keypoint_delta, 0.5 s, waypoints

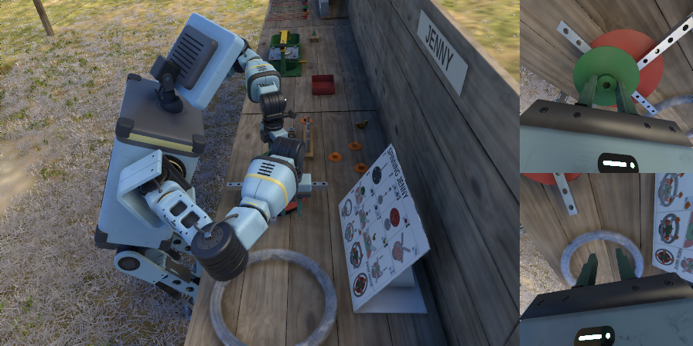R 26 765 779, 0 100 -1, 100 0 -8, 34. L -10 793 1089, 0 100 -1, 43 0 -90, 34. Base. Camera 1811, -5 62 78, 100 8 0

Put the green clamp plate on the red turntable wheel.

R500500499 L496513446486500531515500470 B500500500
